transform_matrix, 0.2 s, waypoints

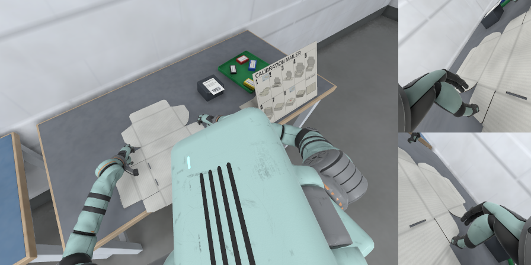R 527 -181 71, 28 8 -96, 92 28 29, 36, tips 12 14 105, 18 63 105, 4 64 105. L 555 186 66, 20 -7 -98, -88 43 -21, 40, tips 14 -13 104, 18 -65 106, 4 -66 105. Base. Camera 58 69 842, 49 -23 -84, -49 -87 -5
right matrix: -0.291 0.916 0.277 0.527 0.957 0.279 0.083 -0.181 -0.001 0.289 -0.957 0.071; gripper: 0.036; thumb: 0.012 0.014 0.105; index: 0.018 0.063 0.105; middle: 0.004 0.064 0.105
left matrix: -0.433 -0.880 0.196 0.555 -0.901 0.429 -0.067 0.186 -0.025 -0.206 -0.978 0.066; gripper: 0.040; thumb: 0.014 -0.013 0.104; index: 0.018 -0.065 0.106; middle: 0.004 -0.066 0.105
base: 0.000 0.000 0.000

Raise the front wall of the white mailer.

right matrix: -0.325 0.894 0.308 0.487 0.946 0.304 0.116 -0.153 0.011 0.329 -0.944 0.069; thumb: 0.013 0.015 0.105; middle: 0.004 0.063 0.106
left matrix: -0.570 -0.807 0.155 0.543 -0.821 0.566 -0.071 0.164 -0.030 -0.168 -0.985 0.063; thumb: 0.013 -0.013 0.105
